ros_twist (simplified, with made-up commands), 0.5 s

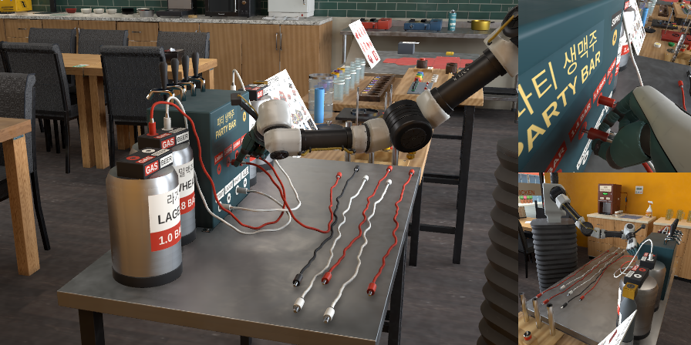R 492 -653 152, 38 -41 -83, -66 -75 7, 2, tips 16 35 124, 16 60 125, 7 45 63, -11 43 56, -22 42 50. Base. Camera 1174 837 630, -42 -86 -30, -90 45 0

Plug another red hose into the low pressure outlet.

twist: {linear: {x: 0.009, y: -0.006, z: 0.000}, angular: {x: -0.01, y: 0.01, z: -0.09}}
gripper: {position: 0.000}
thumb: {thumb_x: 0.000, thumb_y: 0.000, thumb_z: 0.000}
index: {index_x: 0.000, index_y: 0.000, index_z: 0.000}
middle: {middle_x: 0.000, middle_y: 0.000, middle_z: 0.000}
ring: {ring_x: 0.000, ring_y: 0.000, ring_z: 0.000}
little: {little_x: 0.000, little_y: 0.000, little_z: 0.000}
cmd_vel: {linear: {x: 0.000, y: 0.000}, angular: {z: 0.000}}
